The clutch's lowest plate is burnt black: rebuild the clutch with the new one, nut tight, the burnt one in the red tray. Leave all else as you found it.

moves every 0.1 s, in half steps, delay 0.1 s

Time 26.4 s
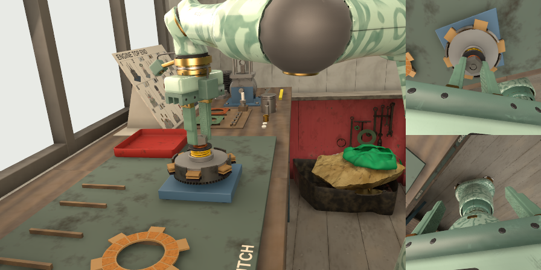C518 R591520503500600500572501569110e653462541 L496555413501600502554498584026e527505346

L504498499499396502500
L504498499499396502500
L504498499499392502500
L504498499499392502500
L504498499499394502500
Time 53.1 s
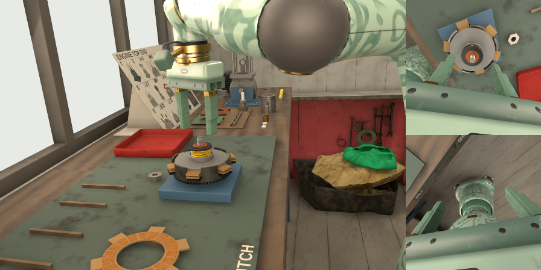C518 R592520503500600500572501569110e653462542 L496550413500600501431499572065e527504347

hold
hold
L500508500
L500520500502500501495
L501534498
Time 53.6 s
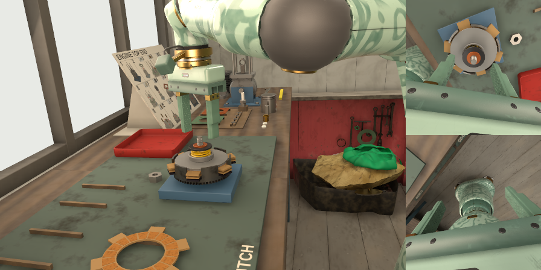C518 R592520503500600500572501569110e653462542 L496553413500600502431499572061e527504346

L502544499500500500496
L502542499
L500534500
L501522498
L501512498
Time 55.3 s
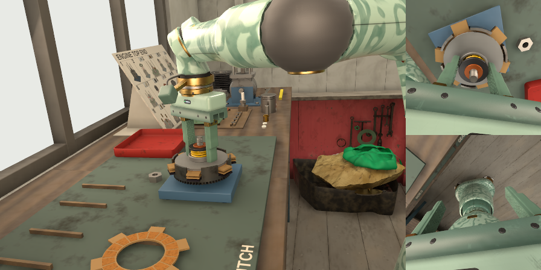C518 R592520503500600500572501569110e653462542 L496564413500600502431499572049e527505346

L502478499
L500462500
L500450500
L501444498
L501446498
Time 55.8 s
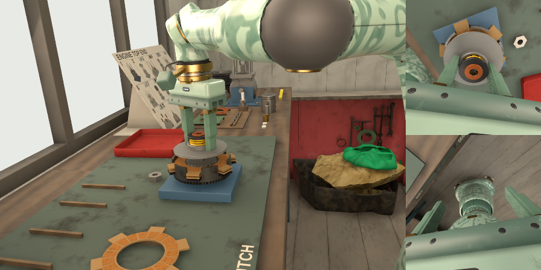C518 R592520503500600500572501569110e653462542 L496555412500600502431499572049e528504346

L501458490
L504476478
L506490460
L509502442
L510510426
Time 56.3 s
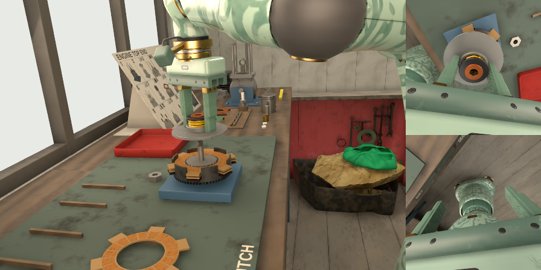C518 R592520503500600500572501569110e653462542 L497548406500600502431499572049e534497341

L511516416
L510524424
L509530436e543486473
L508530446e533498481
L507530450
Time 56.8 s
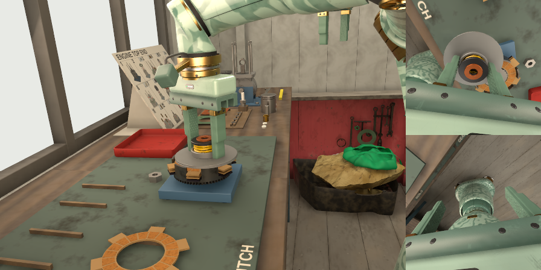C518 R592520503500600500572501569110e653462542 L499555387500600502431499572049e548490332

L506530460
L504528472
L503530482
L503530488
L502530492
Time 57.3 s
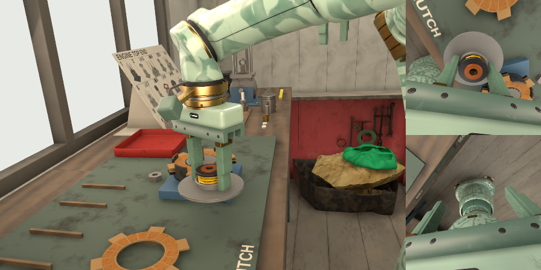C518 R592520503500600500572501569110e653462542 L500564379500600502431498572049e551490330

L502528494
L501530496
L501530496
L502528499
L502528501
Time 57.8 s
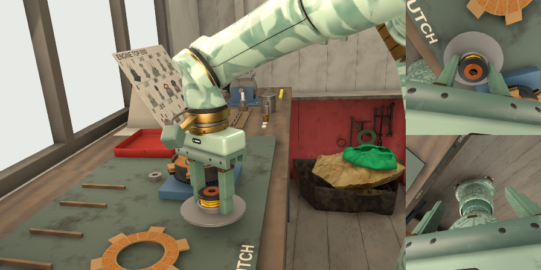C518 R592520503500600500572501569110e653462542 L500573377500600502431499572049e549491330

L502524501e491514503
L502518499
L501508498500500500500
hold
hold
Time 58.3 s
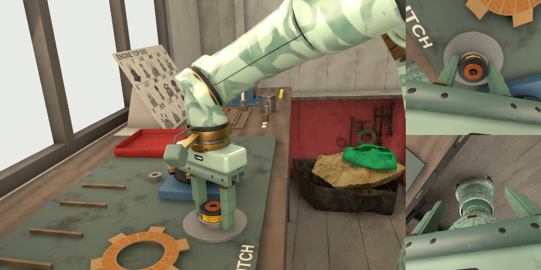C518 R592520503499600500572501569110e653462542 L500578377500600502431499572049e548493331

hold
L500504500500500500510
hold
L500504500501500498507
hold
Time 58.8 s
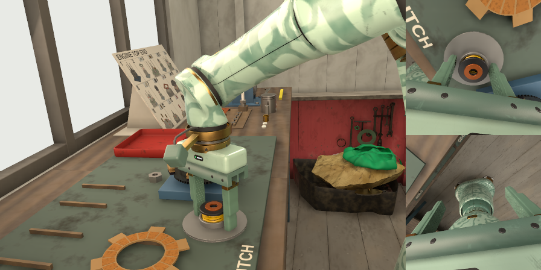C518 R592520503499600500572501569110e653462542 L500578378500600502431499572064e548493331

L501496498
L501482498
L500460500
L499438502
L492430512499506502496e507492498
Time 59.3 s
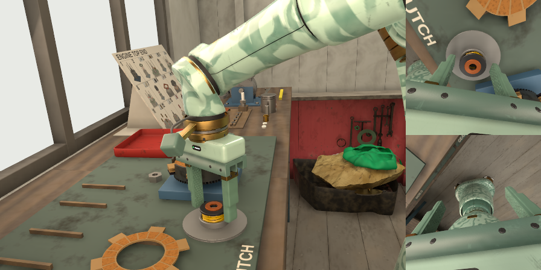C518 R592520503500600500572501569110e653462542 L500570378500600502431499572064e550490330

L483440528500514500500e485504508
L469458547500522500492e461518520
L458480563500528500500e440532532
L451494573500532500493
L447500578500536500500
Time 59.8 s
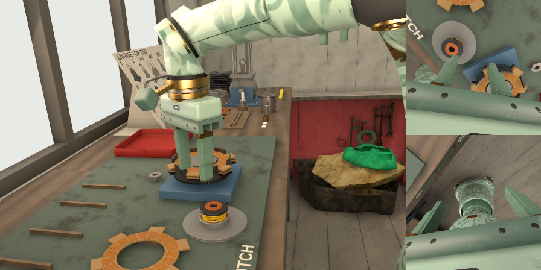C518 R592520503500600500572501569110e653462542 L491561391501600502448499585047e539496336

L449500579500536500494
L454500570499532502500
L466502552499524502500
L480504532499514502500
L492504514499508502500
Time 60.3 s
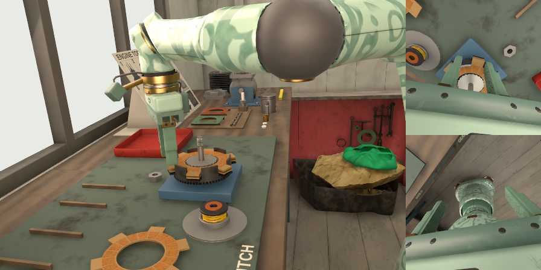C518 R592520503500600500572501569110e653462542 L480561407501600501471499596041e525508349

hold
L499500502502500501500
hold
hold
hold
L501502498
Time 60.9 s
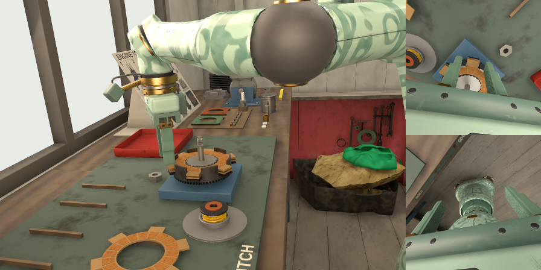C518 R592520503500600500572501569110e653462542 L480561408500600502473498596041e525508350

L500508500
L500516500
L500520500
L500516500
L500510500
